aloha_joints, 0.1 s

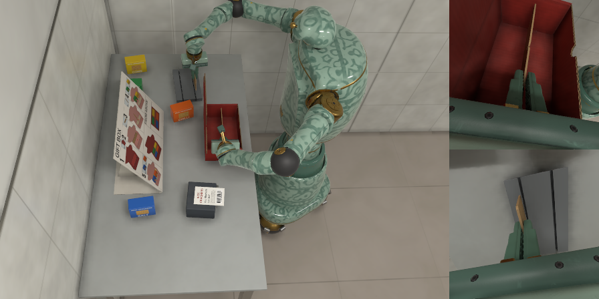R joints 94 33 -88 87 -128 109 -79, 541 -170 956, -1 1 -100, 99 14 -1, 2. L joints -60 126 35 110 -20 36 -114, 427 168 921, -1 -78 -62, -100 1 0, 7. Torso joints 307. Base. Camera 563 1187 2352, -8 -56 -83, -100 6 5
[-1.055, 2.202, 0.603, 1.924, -0.354, 0.624, -1.998, 0.06, 1.643, 0.578, -1.529, 1.521, -2.235, 1.904, -1.379, 0.02, 0.307, 0.000, 0.000, 0.000]

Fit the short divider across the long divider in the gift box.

[-1.055, 2.202, 0.603, 1.925, -0.354, 0.623, -1.997, 0.08, 1.734, 0.576, -1.546, 1.538, -2.186, 1.958, -1.517, 0.00, 0.307, 0.000, 0.000, 0.000]
